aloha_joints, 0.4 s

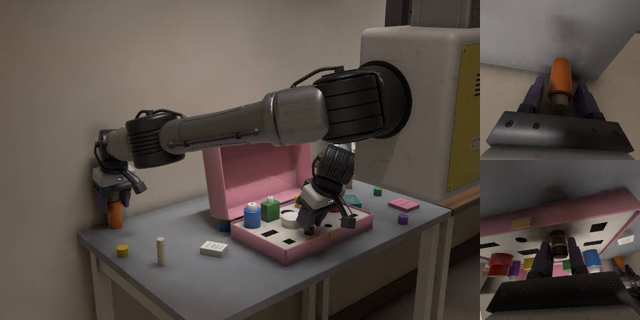R joints 72 4 -112 127 41 -100 128, 292 37 75, 44 0 -90, 0 100 0, 28. L joints 74 30 -89 47 80 -64 19, 717 328 67, 22 0 -98, 0 100 0, 52. Torso joints 331. Base. Camera -498 897 580, 74 -61 -29, -64 -77 -1
[1.297, 0.520, -1.548, 0.815, 1.399, -1.114, 0.329, 0.55, 1.255, 0.072, -1.955, 2.222, 0.713, -1.742, 2.232, 0.30, 0.331, 0.000, 0.000, 0.000]

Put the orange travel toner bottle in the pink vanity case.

[1.296, 0.522, -1.548, 0.818, 1.398, -1.114, 0.331, 0.29, 1.255, 0.074, -1.953, 2.223, 0.713, -1.739, 2.230, 0.40, 0.331, 0.000, 0.000, 0.000]
